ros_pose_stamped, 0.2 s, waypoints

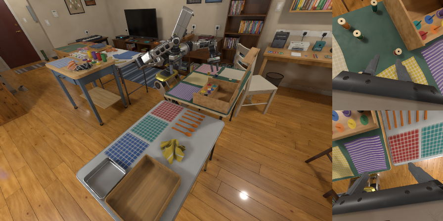R 282 -336 282, 0 0 -100, 6 -100 0, 110. L 417 141 125, 41 -29 -86, -58 -82 0, 46. Base. Camera 899 -1179 728, -52 57 -63, 78 63 -7
right_pose: {position: {x: 0.2820, y: -0.3357, z: 0.2819}, orientation: {x: -1.000, y: -0.028, z: 0.001, w: 0.002}}
right_gripper: {position: 0.1100}
left_pose: {position: {x: 0.4171, y: 0.1408, z: 0.1252}, orientation: {x: 0.920, y: -0.292, z: 0.249, w: 0.080}}
left_gripper: {position: 0.0458}
base: {forward: 0.0000, left: 0.0000, turn_left: 0.000}

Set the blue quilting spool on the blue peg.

right_pose: {position: {x: 0.2820, y: -0.3357, z: 0.2821}, orientation: {x: -1.000, y: -0.028, z: 0.001, w: 0.001}}
left_pose: {position: {x: 0.4056, y: 0.1844, z: 0.1032}, orientation: {x: 0.921, y: -0.290, z: 0.249, w: 0.077}}
